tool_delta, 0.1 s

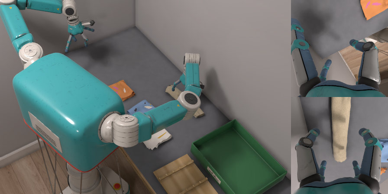R 235 1391 1242, -1 100 2, -100 -2 10, 118, tips 0 -66 123, 66 0 123, 0 66 123, -66 0 123. L -316 1272 1467, 15 99 -3, 76 -13 -63, 69, tips 0 41 123, 97 0 108, 0 -42 123, -96 0 109. Base. Camera 1484, 1 76 65, 100 -2 0

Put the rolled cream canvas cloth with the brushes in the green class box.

R505496515500500501499t500500501i500500500m500500500r500500500 L500500500500500500501t500500500i500500500m500499500r499500500 B500500500
